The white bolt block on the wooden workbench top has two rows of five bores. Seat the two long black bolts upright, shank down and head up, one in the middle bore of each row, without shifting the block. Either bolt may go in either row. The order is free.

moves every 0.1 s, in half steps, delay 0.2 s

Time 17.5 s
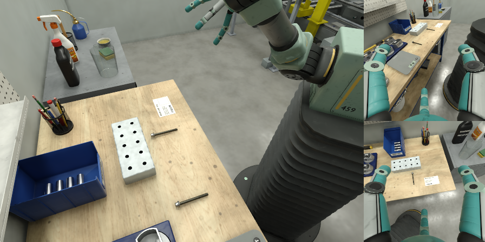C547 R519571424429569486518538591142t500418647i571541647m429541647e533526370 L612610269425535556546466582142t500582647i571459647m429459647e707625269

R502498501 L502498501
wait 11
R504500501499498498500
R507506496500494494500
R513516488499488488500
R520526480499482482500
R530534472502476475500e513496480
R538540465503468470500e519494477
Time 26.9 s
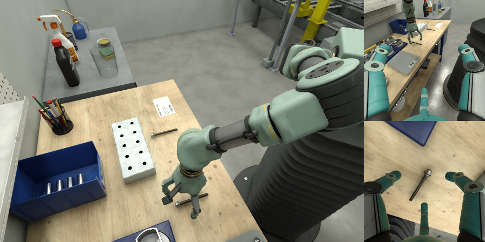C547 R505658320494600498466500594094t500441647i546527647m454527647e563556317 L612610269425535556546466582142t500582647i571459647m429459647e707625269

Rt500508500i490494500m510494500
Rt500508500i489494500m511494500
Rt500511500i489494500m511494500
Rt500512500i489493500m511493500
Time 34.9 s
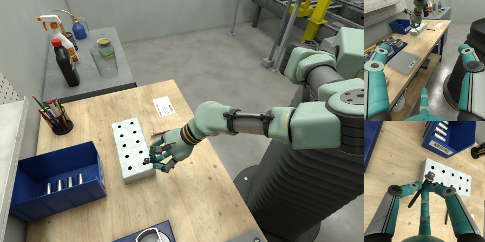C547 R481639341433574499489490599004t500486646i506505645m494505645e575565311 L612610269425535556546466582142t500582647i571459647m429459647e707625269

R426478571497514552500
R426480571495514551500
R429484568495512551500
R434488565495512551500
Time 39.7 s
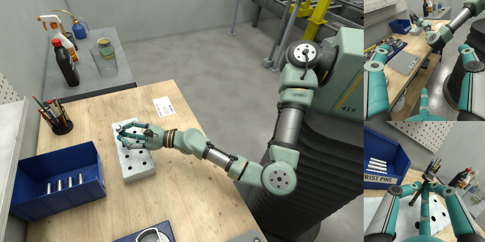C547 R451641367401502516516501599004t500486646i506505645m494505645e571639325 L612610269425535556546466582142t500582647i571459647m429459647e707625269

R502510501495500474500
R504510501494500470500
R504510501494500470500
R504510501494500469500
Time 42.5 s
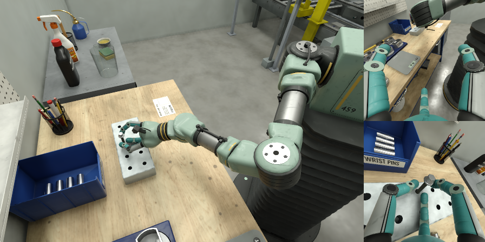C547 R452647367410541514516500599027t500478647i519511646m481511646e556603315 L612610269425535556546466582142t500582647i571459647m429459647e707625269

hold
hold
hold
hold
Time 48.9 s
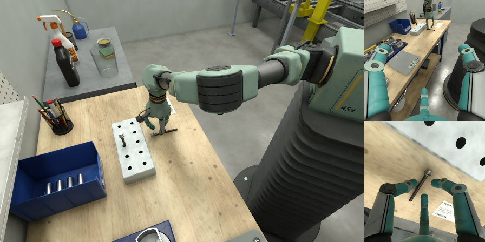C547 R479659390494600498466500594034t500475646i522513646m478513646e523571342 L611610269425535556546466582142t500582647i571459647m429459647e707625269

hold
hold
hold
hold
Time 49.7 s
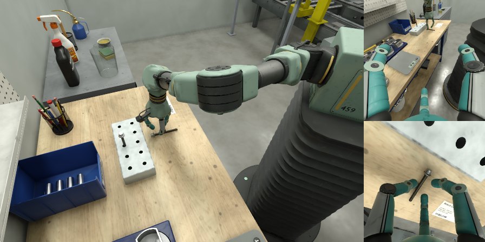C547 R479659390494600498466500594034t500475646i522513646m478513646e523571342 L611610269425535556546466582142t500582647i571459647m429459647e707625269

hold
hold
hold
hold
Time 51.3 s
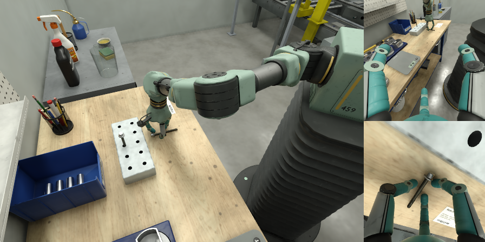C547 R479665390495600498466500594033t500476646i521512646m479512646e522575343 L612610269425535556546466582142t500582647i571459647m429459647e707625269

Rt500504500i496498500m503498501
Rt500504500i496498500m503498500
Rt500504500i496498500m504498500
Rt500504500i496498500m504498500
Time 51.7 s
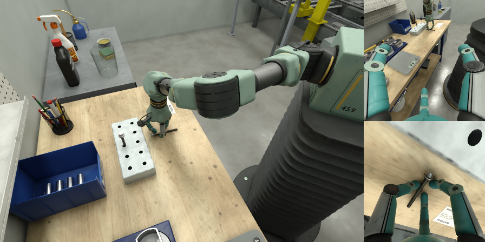C547 R479664391495600498466500594022t500482646i516510646m483510646e522575343 L612610269425535556546466582142t500582647i571459647m429459647e707625269

Rt500504500i496498500
Rt500500501i496497500m503498500
Rt500499500i496497500m503498500
Ri496497500m501499501
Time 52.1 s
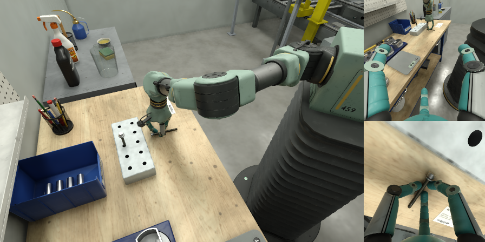C547 R479665390495600498466500594015t500485647i512508647m486508646e522575343 L612610269425535556546466582142t500582647i571459647m429459647e707625269

Ri495496500m499500501
Ri495496499m498501500
Ri498498499m501500500
Rt500506498i494495496m507496497
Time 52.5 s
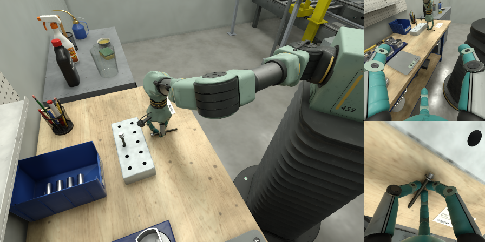C547 R479664390495600498466500594012t500483647i509506648m487507647e522575343 L612610269425535556546466582142t500582647i571459647m429459647e707625269

Rt500511495i489492492m514493493
Rt500514493i485490489m516491490
R502498501t500514493i487490491m511492493
R502490501m511492493
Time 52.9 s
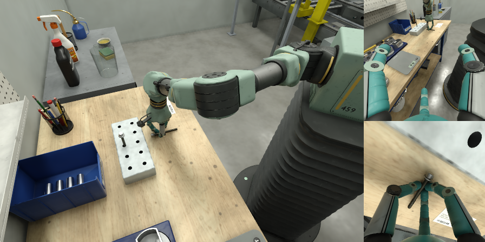C547 R479665390495600498466500594005t500485646i506505646m493505644e522575343 L612610269425535556546466582142t500582647i571459647m429459647e707625269

R502480501t500513494i488490492
R502462501i487490490
R502450501
R502454501
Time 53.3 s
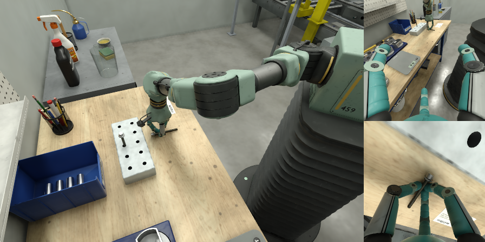C547 R479664390495600498466500594004t500485646i505505646m493505644e522575343 L611610269425535556546466582142t500582647i571459647m429459647e707625269

hold
hold
hold
hold
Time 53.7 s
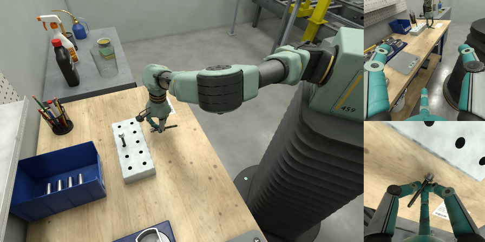C547 R479658390494600498466500594004t500485646i505505645m493505644e523571342 L611610269425535556546466582142t500582647i571459647m429459647e707625269

hold
hold
hold
hold
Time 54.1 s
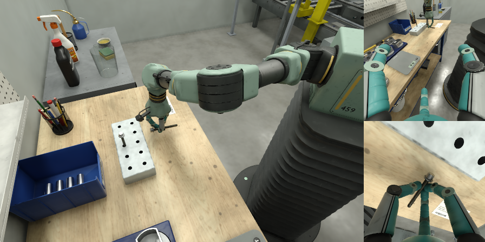C547 R479657390495600498466500594004t500485646i505505645m493505644e523570342 L611610269425535556546466582142t500582647i571459647m429459647e707625269

hold
hold
hold
hold
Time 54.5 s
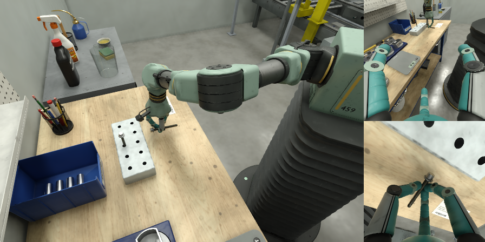C547 R479657390495600498466500594004t500485646i505505645m493505644e523570342 L611610269425535556546466582142t500582647i571459647m429459647e707625269

hold
R502486501491496513500
R502476501484492525500
R502464499476488535500
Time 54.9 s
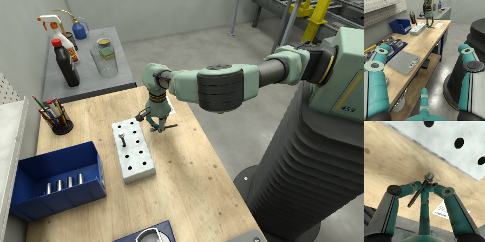C547 R479657390494600498466500594004t500485646i505505645m493505644e523570343 L611610269425535556546466582142t500582647i571459647m429459647e707625269

R499458498473486540500
R497452495471484541500
R492450492471484541500
R486450487473486540500
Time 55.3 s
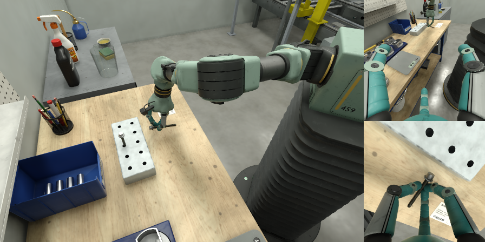C547 R479653389480597486461505592004t500485646i505505645m493505644e523564345 L611610269425535556546466582142t500582647i571459647m429459647e707625269

R481450484473486540500
R478452481471486541500
R478456479471486541500
R476458477472486542500
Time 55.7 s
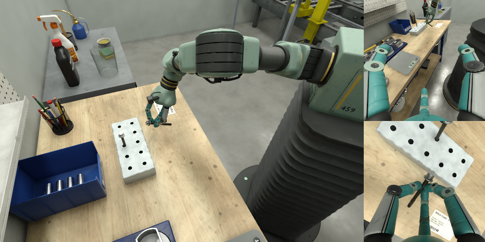C547 R475644386459585467450509586004t500485646i505505645m493505644e521553355 L611610269425535556546466582142t500582647i571459647m429459647e707625269

R475460476472486542500
R473464474472486542500
R473466474471484541500
R475472474471484541500
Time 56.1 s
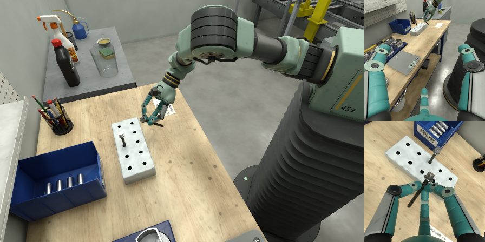C547 R471639382446570453442510581004t500485646i505505645m493505644e519549363 L611610269425535556546466582142t500582647i571459647m429459647e707625269

R476476477471484541500
R476480479471486541500
R478484481471486541500
R480488480471486541500
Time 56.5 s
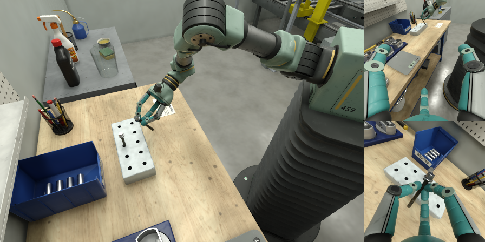C547 R466633377437545437432509573004t500485646i505505645m493505644e514549380 L611610269425535556546466582142t500582647i571459647m429459647e707625269

R483492484471486541500
R486496487475488540500
R490498492478488535500
R495498497485492522500
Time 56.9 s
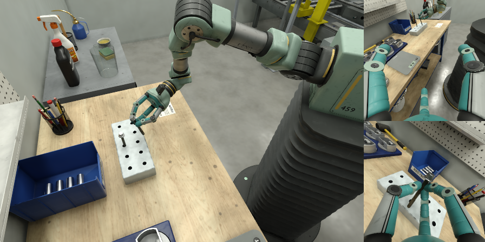C547 R462631374435523427426505567004t500485646i505505645m493505644e510553391 L611610269425535556546466582142t500582647i571459647m429459647e707625269

R500496500491496513500
hold
hold
hold
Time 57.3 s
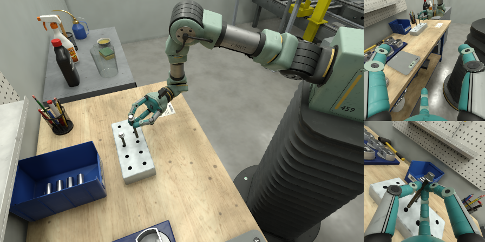C547 R461631373437505423423500563004t500485646i505505645m493505644e507560401 L611610269425535556546466582142t500582647i571459647m429459647e707625269

hold
hold
hold
R504498501
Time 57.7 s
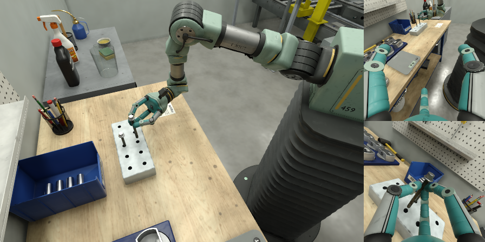C547 R461631373437505423423500563004t500485646i505505645m493505644e507561401 L611610269425535556546466582142t500582647i571459647m429459647e707625269

hold
hold
R504496499
hold
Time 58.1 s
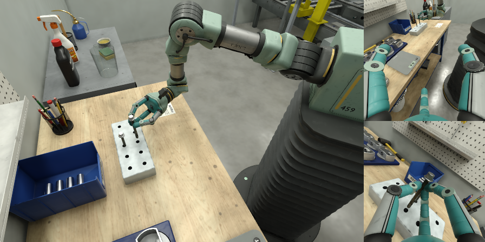C547 R461631373437505423423500563004t500485646i505505645m493505644e507561401 L611610269425535556546466582142t500582647i571459647m429459647e707625269

hold
hold
hold
hold
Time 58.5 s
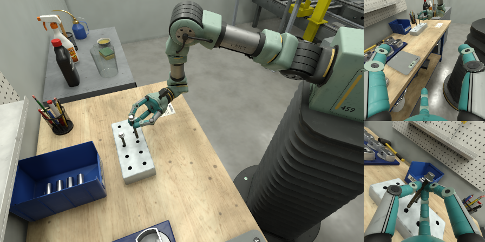C547 R461631372437505423423500563004t500485646i505505645m493505644e507561401 L611610269425535556546466582142t500582647i571459647m429459647e707625269

hold
hold
hold
hold
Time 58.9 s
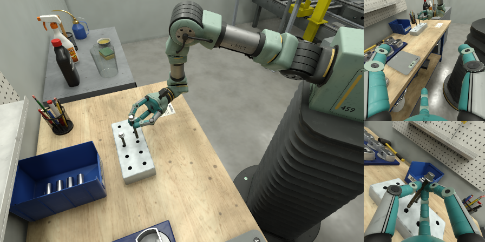C547 R461631372437505423423500563004t500485646i505505645m493505644e507561401 L611610269425535556546466582142t500582647i571459647m429459647e707625269

hold
hold
hold
hold
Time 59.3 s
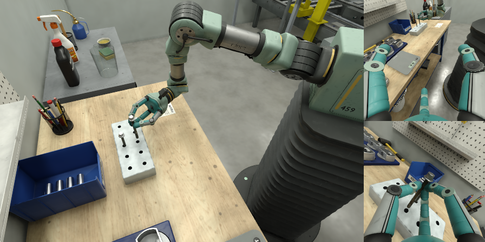C547 R461631372437505423423500563004t500485646i505505645m493505644e507561401 L611610269425535556546466582142t500582647i571459647m429459647e707625269

hold
hold
hold
hold
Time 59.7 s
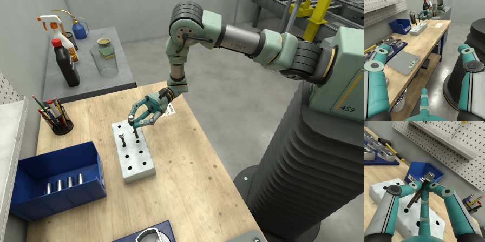C547 R461631372437505423423500563004t500485646i505505645m493505644e507561401 L611610269425535556546466582142t500582647i571459647m429459647e707625269

R502500501
R503504503
R503508503499500502500
R503510503
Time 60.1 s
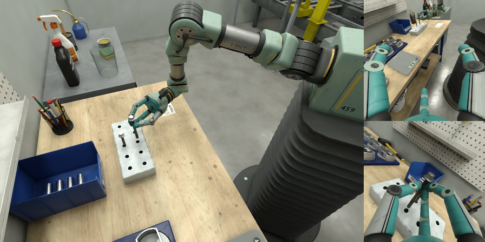C547 R461631372437505423423500563004t500485646i505505645m493505644e507561401 L611610269425535556546466582142t500582647i571459647m429459647e707625269

R502512501
R502512501499500502500
R502512501
R502512501499500502500
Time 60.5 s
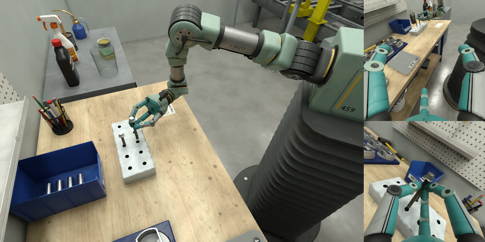C547 R461634372437504423423499563004t500485646i505505645m493505644e506564403 L611610269425535556546466582142t500582647i571459647m429459647e707625269

R502510501
R502510501
R502510501
R502512501
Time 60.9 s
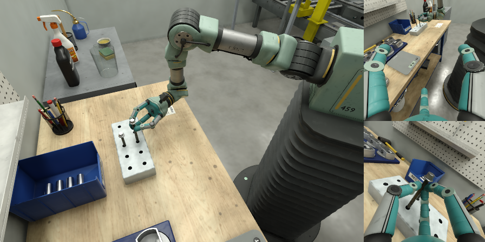C547 R461636372437503423423499563004t500485646i505505645m493505644e506566404 L611610269425535556546466582142t500582647i571459647m429459647e707625269

R502512501
R502512501
R502512501
R504510501505500497500
